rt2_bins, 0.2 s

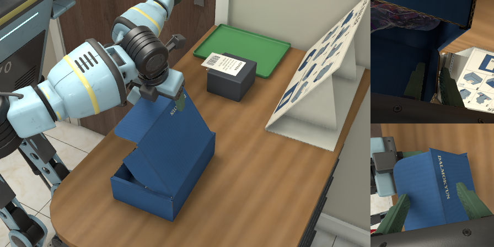R 537 24 220, -6 41 -91, 100 0 -6, 75. L 534 99 126, 88 3 -47, -4 100 -3, 25. Base. Camera 955 -709 923, -33 66 -68, 90 44 0

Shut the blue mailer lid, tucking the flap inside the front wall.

0 128 128 128 128 128 128 81 128 128 128 128 128 128 185 128 128 128
